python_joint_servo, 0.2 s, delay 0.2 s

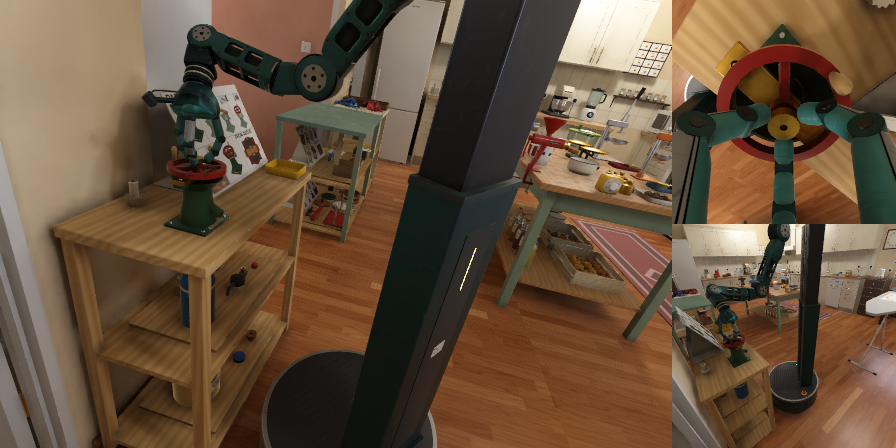R joints -35 25 78 41 -109 86, 385 297 170, 0 1 -100, 77 -64 0, 28, tips 0 -22 151, 20 11 152, -20 11 152. Torso joints 829. Base. Camera -400 632 438, 62 -66 -43, -67 -73 15
arm.servo_j([-0.608, 0.428, 1.363, 0.721, -1.904, 1.505])
arm.gripper.move(0.028)
arm.move_thumb(0.000, -0.022, 0.151)
arm.move_index(0.020, 0.011, 0.152)
arm.move_middle(-0.020, 0.011, 0.152)
torso.move(0.829)
base.move(0.000, 0.000, 0.000)

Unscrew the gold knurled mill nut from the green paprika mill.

arm.servo_j([-0.623, 0.275, 1.598, 0.609, -1.510, 2.131])
arm.gripper.move(0.038)
arm.move_thumb(0.000, -0.027, 0.152)
arm.move_index(0.023, 0.014, 0.152)
arm.move_middle(-0.024, 0.014, 0.152)
